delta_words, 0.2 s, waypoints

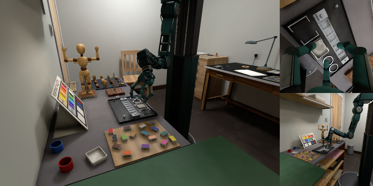R -6 345 798, -35 93 -15, -75 -18 63, 66, tips 0 -41 153, 36 21 152, -36 21 153. Base. Camera 1215, 0 37 93, 100 1 0

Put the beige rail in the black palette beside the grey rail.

R right 10 up 44 near 4 ccw 3 close 9t500504500i496498500m505497500
